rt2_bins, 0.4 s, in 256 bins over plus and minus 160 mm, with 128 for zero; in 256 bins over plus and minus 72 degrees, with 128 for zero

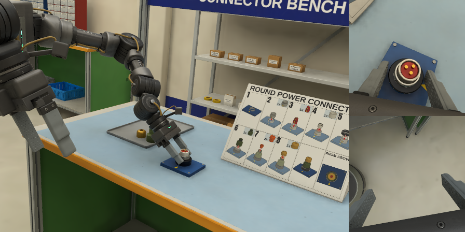R 384 -426 305, 42 2 -91, 66 -69 30, 110. L 632 148 39, 66 -28 -69, -40 -92 0, 61. Base. Camera 575 -962 551, 1 95 -32, 100 1 8

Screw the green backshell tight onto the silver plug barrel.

0 128 128 128 128 128 128 0 128 128 136 127 129 129 97 128 128 128
